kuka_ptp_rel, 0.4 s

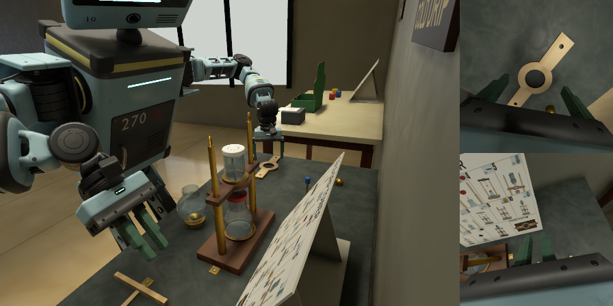R joints 104 81 -90 135 -135 62 66, 472 -344 222, 64 1 -77, 0 -100 -1, 18. L joints 115 78 -122 119 -106 61 -21, 366 397 64, 2 -2 -100, -91 -41 0, 105. Torso joints 424. Base. Camera 760 -548 519, -49 78 -39, 86 50 -7

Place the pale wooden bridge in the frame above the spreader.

L: PTP_REL {A1 -0.88, A2 -0.24, A3 -0.41, A4 -1.11, A5 -0.77, A6 -0.28, A7 -1.07}
